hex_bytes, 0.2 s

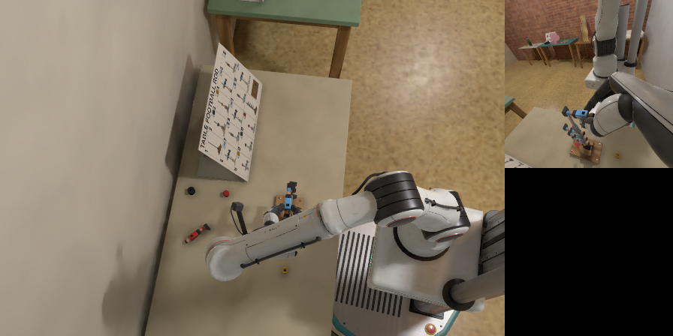R 47 1341 395, 9 73 67, 99 0 -14, 4, tips 21 47 176, 23 81 178, 9 64 90, -14 60 80, -31 59 72. Base. Camera 1759, -4 93 36, 100 4 0

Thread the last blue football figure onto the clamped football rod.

8207FF824800800800FEE800800800800800800800800800800800800800800800800800800
